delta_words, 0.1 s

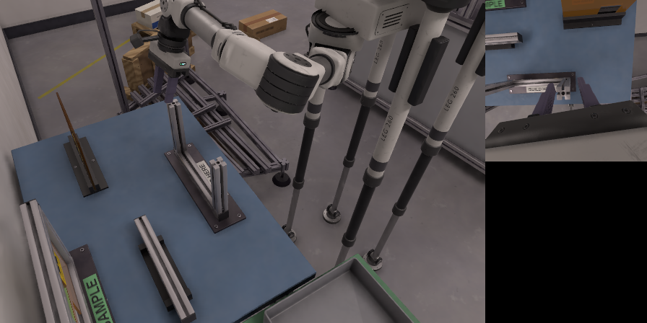R -197 581 795, -25 95 -19, -65 -2 76, 44. Base. Camera 823, 1 72 69, 100 -1 0

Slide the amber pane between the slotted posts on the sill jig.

R left 30 up 2 tipaway 2 ccw 14 tipright 2 B500500500
